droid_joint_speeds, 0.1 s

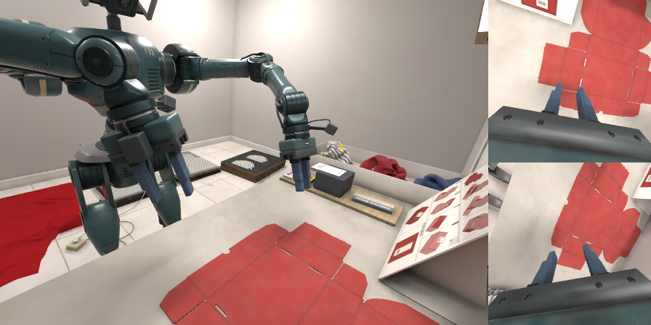R joints 100 35 -104 85 -81 63 -84, 572 -132 1027, 22 25 -94, 71 62 34, 50. L joints 98 30 -116 69 -86 52 -138, 648 197 962, 37 -9 -93, 1 -99 10, 27. Torso joints 439. Base. Camera 889 -302 1223, -63 69 -37, 72 69 7

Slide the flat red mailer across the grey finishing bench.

[-0.33, -0.19, -0.01, -0.52, -0.11, -0.39, 0.38, 0.64, -0.53, -0.39, 0.06, -0.78, -0.10, -0.50, -0.16, 0.88, 0.000, 0.000, 0.000, 0.00]
